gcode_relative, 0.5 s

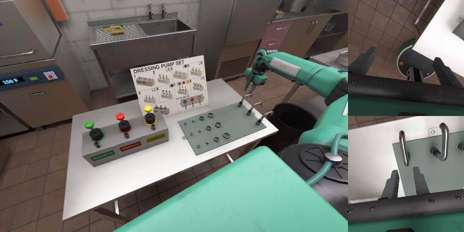R 513 -731 128, 1 5 -100, -100 8 -1, 28. L 449 391 276, 0 0 -100, 26 -97 0, 110. Base. Head -27 48. Camera 124 -37 648, 59 -30 -75, -46 -89 0

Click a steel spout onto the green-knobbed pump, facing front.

T1 G91 G1 X-1.2 Y2.7 Z-47.9 A0.1 B0.1 C-0.5 S28.0
T2 G91 G1 X-0.1 Y0.4 Z-0.1
